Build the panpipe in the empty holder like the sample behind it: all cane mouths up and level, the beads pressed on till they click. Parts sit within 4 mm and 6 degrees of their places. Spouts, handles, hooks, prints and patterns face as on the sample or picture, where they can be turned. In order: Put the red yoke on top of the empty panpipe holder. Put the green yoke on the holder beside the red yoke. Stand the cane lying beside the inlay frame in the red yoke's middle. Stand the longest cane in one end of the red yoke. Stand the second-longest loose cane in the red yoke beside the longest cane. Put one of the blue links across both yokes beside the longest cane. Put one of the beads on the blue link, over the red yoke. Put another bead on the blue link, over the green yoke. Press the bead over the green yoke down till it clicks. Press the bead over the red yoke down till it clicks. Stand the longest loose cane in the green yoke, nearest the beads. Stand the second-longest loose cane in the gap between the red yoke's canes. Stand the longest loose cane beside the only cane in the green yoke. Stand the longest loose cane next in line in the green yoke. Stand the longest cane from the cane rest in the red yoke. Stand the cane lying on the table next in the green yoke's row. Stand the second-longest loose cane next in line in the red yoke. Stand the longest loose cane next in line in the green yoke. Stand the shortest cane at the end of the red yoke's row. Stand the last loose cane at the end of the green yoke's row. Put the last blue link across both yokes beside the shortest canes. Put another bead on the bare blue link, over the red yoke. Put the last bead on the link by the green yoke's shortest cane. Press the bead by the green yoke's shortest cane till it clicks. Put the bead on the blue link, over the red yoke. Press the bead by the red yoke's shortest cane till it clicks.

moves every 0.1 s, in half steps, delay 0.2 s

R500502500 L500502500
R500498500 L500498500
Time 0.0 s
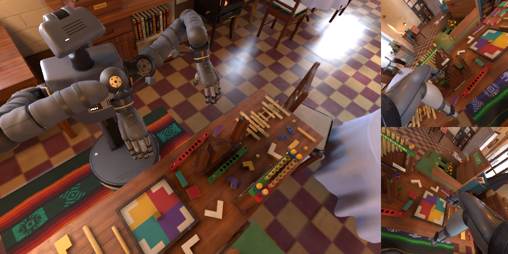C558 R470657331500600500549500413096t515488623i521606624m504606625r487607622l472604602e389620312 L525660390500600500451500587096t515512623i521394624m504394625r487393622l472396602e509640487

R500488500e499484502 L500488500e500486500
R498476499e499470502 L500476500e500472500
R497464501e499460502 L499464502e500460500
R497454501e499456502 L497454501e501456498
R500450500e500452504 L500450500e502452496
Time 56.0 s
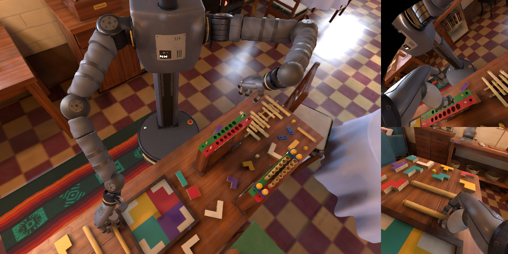C558 R437741271527591467423500437004t515532624i516558625m506544571r490541563l479539557e409653359 L572654383505600495564493424034t515478624i524429625m506429625r490460566l479461559e620612431

R510456507504502500500t501504499i501496499m500500497r500500497l500500498
R524444515510508498500m500500497r500501498
R538440527517514497500m500500499l500501499e498446490
R555440539523520493500t500505499
R566440544528522493500t500506498i500494498
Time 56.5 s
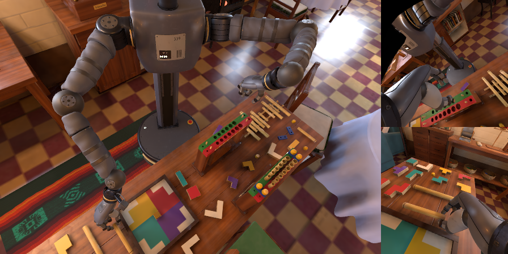C558 R440730274527592470420504440005t515531624i516559625m506544566r490541559l479540554e406646358 L572654383505600495564493424034t515478624i524429625m506429625r490460566l479461559e620612431

R570442548530524492500t501508498i501493498m500500499r499501499
R570440548532524493500t501509498i501492497m500501498r499501498l500501499
R571440551532524493500t501510498i502491497m500501497l500501498
R571440551530526492500t501511497i502490496r500501498
R569442550530526492500
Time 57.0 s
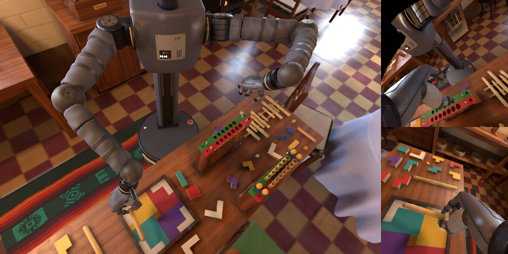C558 R458714286529595488411522461005t515532624i516558625m507545565r490542558l478541552e412636355 L572654383505600495564493424034t515478624i524429625m506429625r490460566l479461559e620612431

R569442550532524493500m500500499
R570440548532524493500t501510497
R570442548530526492500
R568442549530526492500
R568442549530524492500
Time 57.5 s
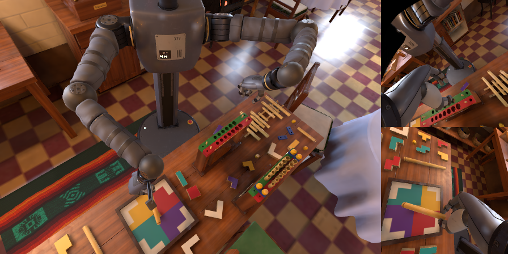C558 R477698300535593507407536491004t515532624i517558625m507545563r490543556l478542551e424630352 L572654383505600495564493424034t515478624i524429625m506429625r490460566l479461559e620612431

R568442549530524492500
R568442549530524492500
R567442551530524492500
R567444551530524492500t502508498i501492498e550474506
R567444551530526492500t502509497i501490497e544472509
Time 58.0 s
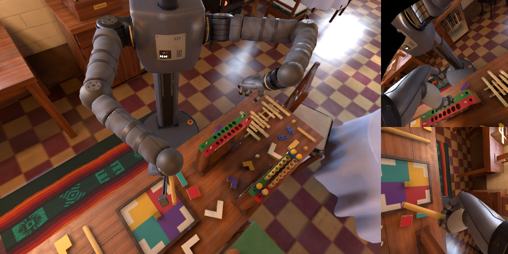C558 R495681313545586522411541522005t515532624i517558625m507545563r490543556l478542551e437626352 L572654383505600495564493424034t515478624i524429625m506429625r490460566l479461559e620612431

R566442548528526491500t502510497
R565444550528524491500t501510497
R567444551530524492500
R567444551530524492500
R567444551530524492500
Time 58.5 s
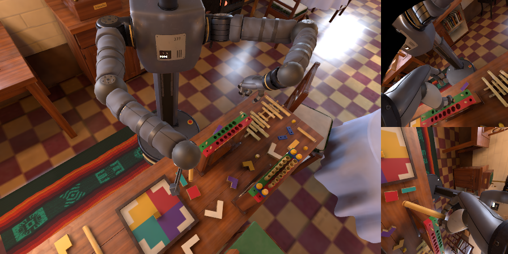C558 R514665327558575532423537552005t516532624i516558625m507545563r490543556l478542551e449622354 L572654383505600495564493424034t515478624i524429625m506429625r490460566l479461559e620612431

R564444552530524492500
R564446552530524492500e515486507
R566456553529526489500e504480500
R566466553528526491500e500492500
R564482552530524492500e497512501
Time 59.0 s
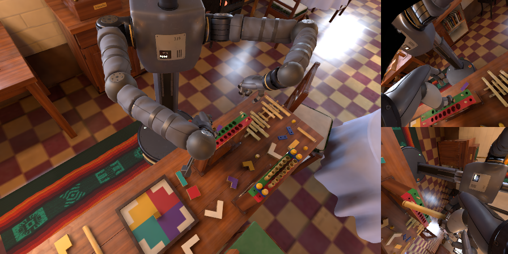C558 R532649341570561536440524576005t516532624i516558625m507545563r490543556l478542551e456621356 L572654382505600495564493424034t515478624i524429625m506429625r490460566l479461559e620612431

R565496550531524490500
R562506547528524491500
R553508542523520493500
R538506533516516494500
R524506520511510494500
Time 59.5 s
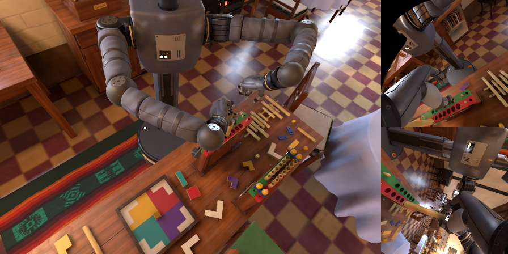C558 R550645354582547533460505592005t516532624i516558625m507545563r490543556l478542551e456624355 L572654382505600495564493424034t515478624i524429625m506429625r490460566l479461559e620612431

R511504510
Rt500506499i501493498
R500502500500500500500t500503499i500496498m500500501r500500501
Ri500496499m500499502l501499501
Rm500499503r500499502l501499502
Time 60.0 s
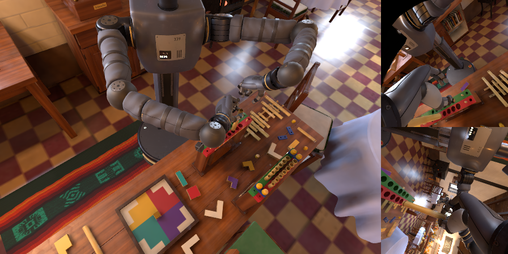C558 R555646357585542531466500594005t516532624i516559625m507545563r490543556l478542551e456628355 L572654382505600495564493424034t515478624i524429625m506429625r490460566l479461559e620612431

R499506502499500502500
R499512502
R499520502498500504500
R497530501499500506500
R499534502
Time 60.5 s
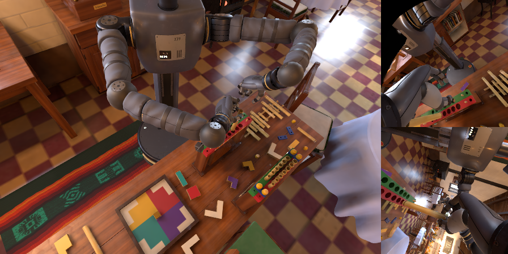C558 R555647358585543531466500594005t516531624i516559625m507544566r490542558l479541553e456628355 L572654383505600495564493424034t515478624i524429625m506429625r490460566l479461559e620612431

R500532500
R500522500
R500514500
hold
hold
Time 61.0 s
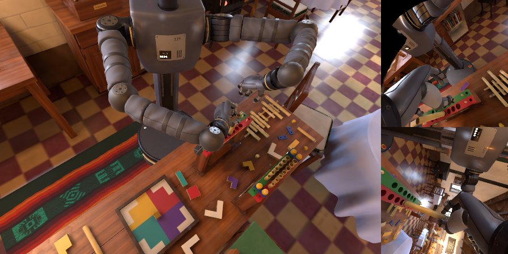C558 R555654358584545531466499594005t516531624i516559625m507544566r490542558l479541553e456631355 L572654382505600495564493424034t515478624i524429625m506429625r490460566l479461559e620612431

hold
R498502499
R498504499497500501500
R497510501
R499514502
R500516500
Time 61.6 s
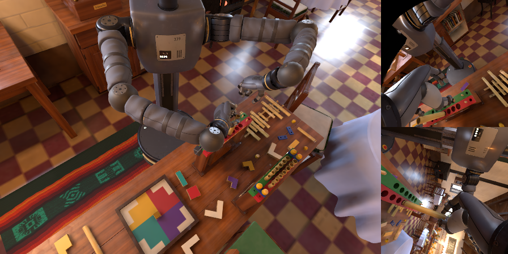C558 R555655358583546530466500594005t516531624i516559625m507544566r490542558l479541553e456632355 L572654382505600495564493424034t515478624i524429625m506429625r490460566l479461559e620612431

R500514500
R500510500
hold
hold
hold
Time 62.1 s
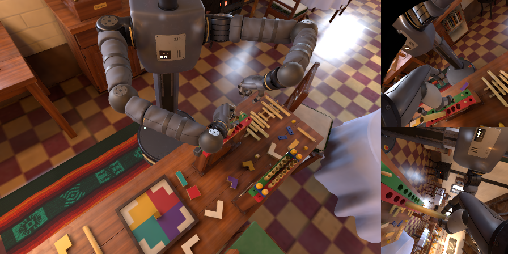C558 R555658358583546530466500594005t516531624i516559625m507544566r490542558l479541553e456633355 L572654382505600495564493424034t515478624i524429625m506429625r490460566l479461559e620612431

R500512500
R500528500
R500552500
R500568500
R499576502
R499574502
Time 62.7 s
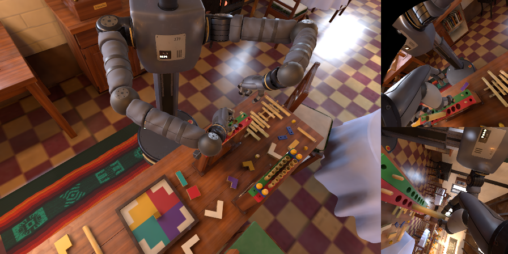C558 R555665358583546530466500594005t516531624i516559625m507544566r490542558l479541553e456636356 L572654383505600495564493424034t515478624i524429625m506429625r490460566l479461559e620612431

R500562500
R500544500t499503500m500500501r500500501l500500501
R500526500t500501500i500499500r500500501l500500501
R500514500t500499500i500501500m500500499r500500499l500500499
Rt501498500i500502500m500500499r500500499l500500499
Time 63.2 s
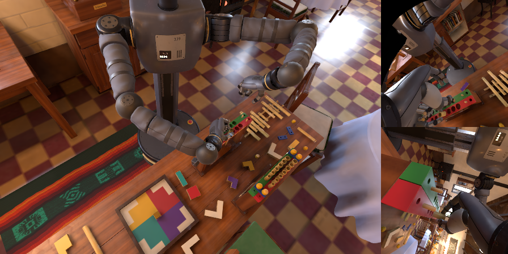C558 R555680358583546530466500594006t515531624i516559625m507544566r490542559l479541554e458645358 L572654382505600495564493424034t515478624i524429625m506429625r490460566l479461559e620612431

Rt501497500i500503500
Rt500498500
Rt499500500i499504500m500500502r500500502l500500502
Rm500500505l500500503
R497494501l500500503 L501502503500494500500
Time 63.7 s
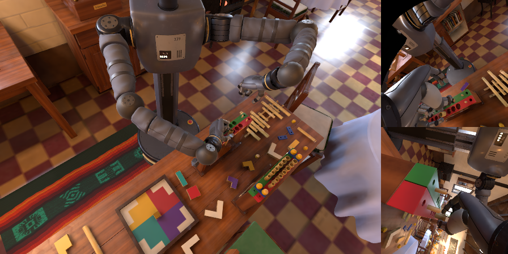C558 R555681358583546530466500594010t516528624i516562626m507544566r490542558l478541553e458646358 L572654383505600495564493424034t515478624i524429625m506429625r490460566l479461559e620612431

R498486499m499501504r500500502l500500503 L504502506500490500500
R494476495497498501500m499500502 L510502511500482500500
R485468491493496501500t500497500i500503500m500500502r500500502 L515502516500472500500e511502538
R465468479488490501500t500494500i500506500m500500502r500500502l501500501 L518502519499466502500
R445476466483484503500m500500502r500500502 L517500521499462502500
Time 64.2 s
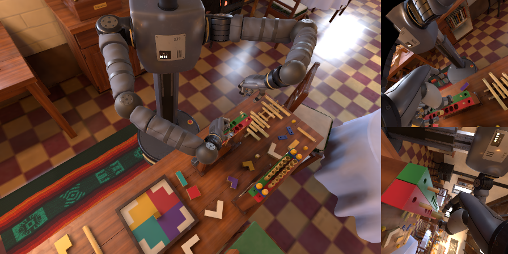C558 R554677357583547530465501594011t515529624i515565626m506544571r490542562l478540557e458644357 L573654384505600495572493431034t515478624i524429625m506429625r490460566l479461559e621613433

R430486456477478507500r500500502 L517500521499462502500
R422494450472476507500m500500501l500499501 L518502519499462502500
R418502449472474507500r500499501 L519502520501462503500
R416510448472474509500r500499501 L519502522501460503500
R416518448470474508500r500499501l501499501 L519502522500460500500
